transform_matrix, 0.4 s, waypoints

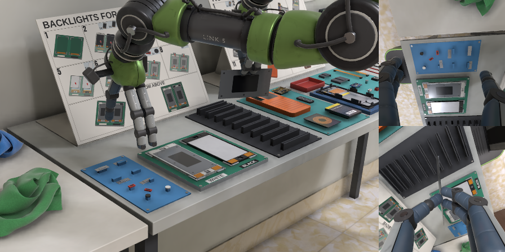R 452 -39 973, -4 6 -100, -92 38 6, 0, tips 0 -7 144, 12 6 146, -12 6 146. L 431 319 933, -1 0 -100, 99 -15 -1, 126, tips 0 75 145, 12 -74 147, -12 -74 147. Base. Camera -379 924 1366, 67 -63 -39, -68 -73 3
right matrix: -0.381 -0.924 -0.035 0.452 -0.923 0.379 0.060 -0.039 -0.042 0.056 -0.998 0.973; gripper: 0.000; thumb: 0.000 -0.007 0.144; index: 0.012 0.006 0.146; middle: -0.012 0.006 0.146
left matrix: 0.149 0.989 -0.006 0.431 0.989 -0.149 0.000 0.319 -0.001 -0.006 -1.000 0.933; gripper: 0.126; thumb: 0.000 0.075 0.145; index: 0.012 -0.074 0.147; middle: -0.012 -0.074 0.147
base: 0.000 0.000 0.000

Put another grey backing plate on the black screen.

right matrix: -0.801 -0.596 -0.050 0.439 -0.596 0.788 0.158 0.040 -0.055 0.156 -0.986 0.969; thumb: 0.000 0.002 0.140; index: 0.012 -0.001 0.143; middle: -0.012 -0.002 0.143
left matrix: 0.149 0.989 -0.006 0.431 0.989 -0.149 0.000 0.319 -0.001 -0.006 -1.000 0.934
